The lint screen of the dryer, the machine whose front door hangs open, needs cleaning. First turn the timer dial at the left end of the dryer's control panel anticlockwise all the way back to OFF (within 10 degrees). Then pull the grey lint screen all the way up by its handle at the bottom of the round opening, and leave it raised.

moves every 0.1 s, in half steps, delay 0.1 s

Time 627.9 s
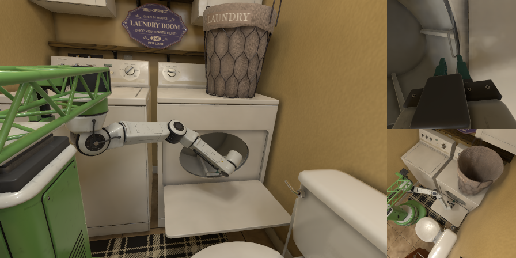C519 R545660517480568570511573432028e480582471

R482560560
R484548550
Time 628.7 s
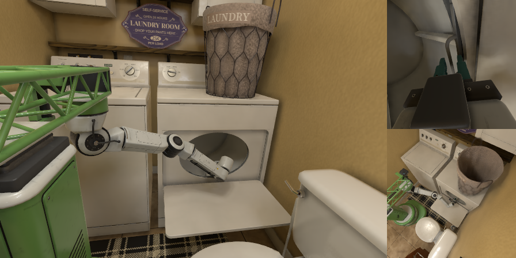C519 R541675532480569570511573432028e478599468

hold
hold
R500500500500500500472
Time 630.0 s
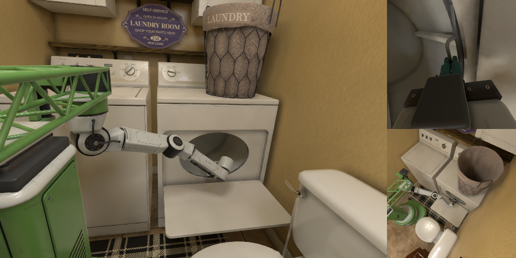C519 R541675533480568570510573432007e478599468

R500430500
R500416500
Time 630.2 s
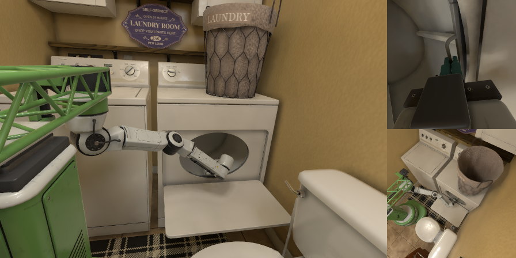C519 R541671533480568570510573432007e477595471

R500404500
R500402500
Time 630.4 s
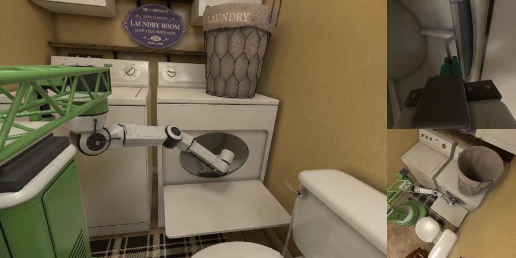C519 R541662533480569570510573432007e475588476

R500408500
R500424500
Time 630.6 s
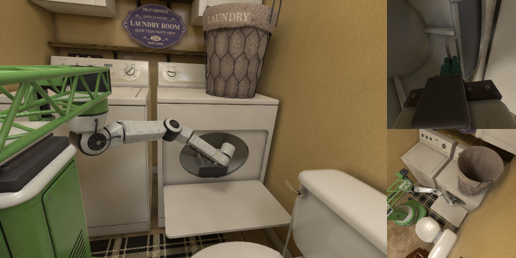C519 R541652533480569570510572432007e474580479

R502440500
R502456500
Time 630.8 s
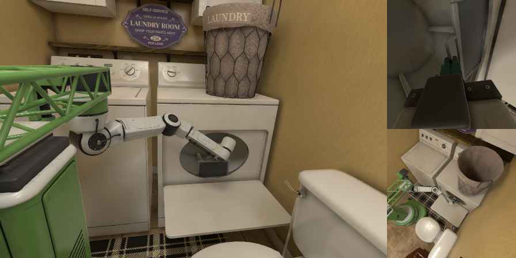C519 R541644533480569570510572432007e472574481

R500470500
R500480500
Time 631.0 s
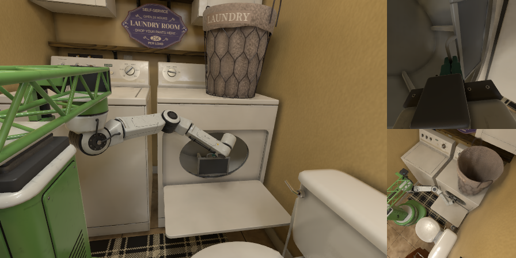C519 R541639533480569570510572432007e472571482

R500486500
hold
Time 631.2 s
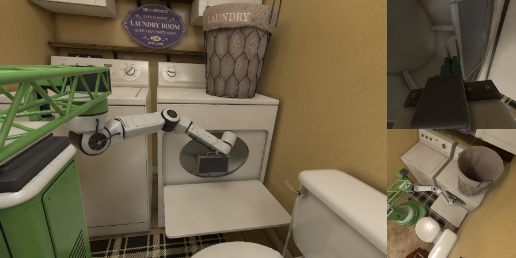C519 R541637533480569570510572432007e471570482

hold
R500496498500500500500
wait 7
R500498500500500500523
hold
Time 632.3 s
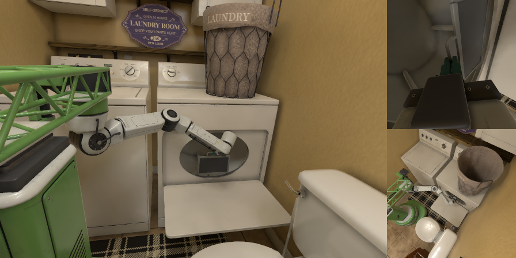C519 R541637533480569570510572431007e471570482

hold
hold
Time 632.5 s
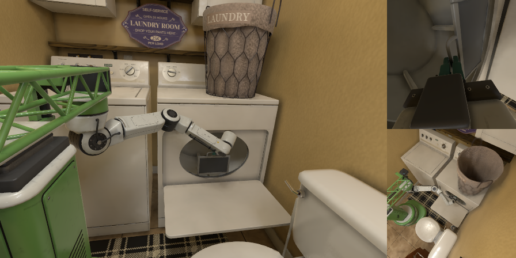C519 R541637533480569570510572432010e471570482

hold
hold
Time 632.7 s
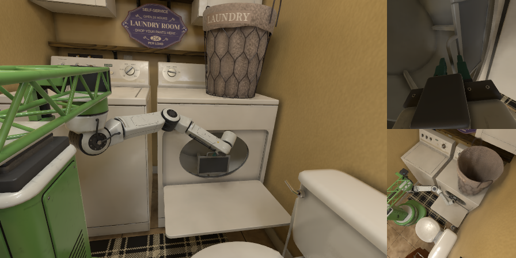C519 R541637533480569570510572432030e471570482

R501498496
R503482484
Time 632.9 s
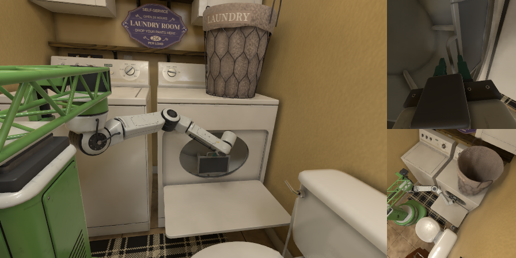C519 R541637533480569570510572432030e471570482

R508464469
R510452447
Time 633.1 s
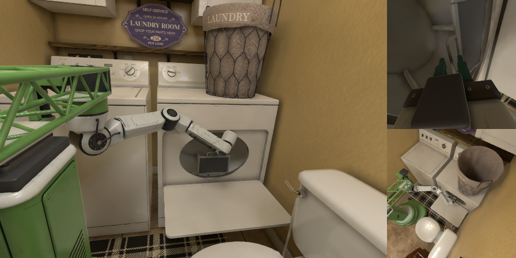C519 R541635531480569570510572432030e472569482

R510450429500498500500
R505452411
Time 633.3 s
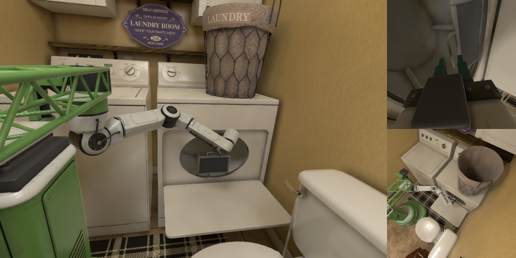C519 R543630524480569570510572432030e472565481

R500458404
R499466410
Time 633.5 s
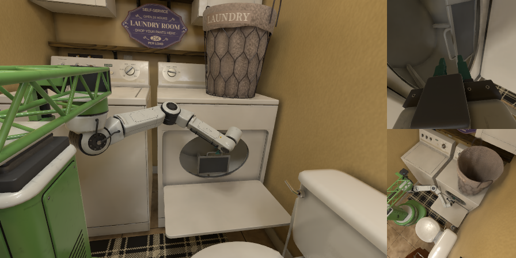C519 R543625515480569570511572432030e472560480

R498472424
R497482442
